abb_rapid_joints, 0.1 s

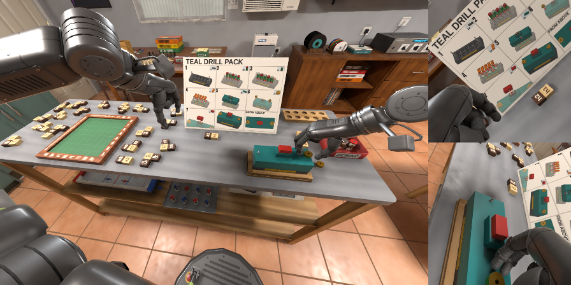R joints 115 51 -107 99 122 -55 -37, 490 -159 58, 0 -1 -100, 24 97 -1, 32, tips 15 23 124, 23 70 125, 7 70 125, -10 40 66, -21 39 59. L joints 150 67 -116 127 88 -77 58, 420 261 171, 0 0 -100, -100 0 0, 39, tips 15 -9 124, 15 -83 125, 7 -43 74, -10 -40 66, -22 -39 60. Torso joints 214. Base. Head 18 40. Camera 133 26 419, 64 24 -73, 31 -95 -4
T_ROB_R: MoveAbsJ [115.4,51.3,-106.7,99.4,122.1,-55.3,-37.2], vmax, fine, tool0;
T_ROB_R: g_MoveTo 32.0;
T_ROB_R: Set_thumb [14.6,23.2,124.4];
T_ROB_R: Set_index [23.3,70.3,125.0];
T_ROB_R: Set_middle [6.6,70.2,125.1];
T_ROB_R: Set_ring [-10.0,40.1,65.7];
T_ROB_R: Set_little [-21.4,38.8,59.5];
T_ROB_L: MoveAbsJ [150.1,66.9,-116.2,126.8,88.4,-77.3,58.5], vmax, fine, tool0;
T_ROB_L: g_MoveTo 38.8;
T_ROB_L: Set_thumb [14.9,-9.5,124.5];
T_ROB_L: Set_index [15.0,-83.5,125.2];
T_ROB_L: Set_middle [6.6,-43.1,73.6];
T_ROB_L: Set_ring [-10.2,-40.1,65.8];
T_ROB_L: Set_little [-21.6,-38.6,59.8];
Set_torso [213.7];
Set_base [0.0,0.0,0.0];
Set_head [18.0,40.1];

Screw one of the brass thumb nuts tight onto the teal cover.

T_ROB_R: MoveAbsJ [108.8,44.0,-100.2,85.4,133.1,-74.2,-69.7], vmax, fine, tool0;
T_ROB_R: Set_thumb [14.8,23.1,124.4];
T_ROB_R: Set_ring [-10.0,40.1,65.3];
T_ROB_R: Set_little [-20.7,39.4,59.7];
T_ROB_L: MoveAbsJ [150.0,67.0,-116.3,126.8,88.3,-77.2,58.5], vmax, fine, tool0;
T_ROB_L: g_MoveTo 39.2;
T_ROB_L: Set_thumb [14.9,-9.9,124.5];
T_ROB_L: Set_index [15.0,-82.9,125.2];
T_ROB_L: Set_middle [6.6,-43.6,73.4];
T_ROB_L: Set_ring [-10.3,-40.1,65.7];
T_ROB_L: Set_little [-21.4,-38.6,59.9];
Set_base [0.1,0.0,0.0];
